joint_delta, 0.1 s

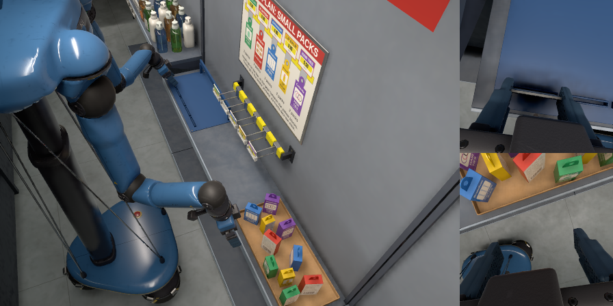R joints 45 2 122 11 -111 -34, 377 -459 987, 29 -3 -96, -10 -99 0, 94. L joints 54 9 78 25 -69 -57, 433 552 818, 50 3 -86, 4 -100 0, 59. Torso joints 751. Base. Camera 141 -951 1988, 26 60 -76, 94 -35 4

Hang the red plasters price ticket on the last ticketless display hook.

L501500505500495501491 B500500500
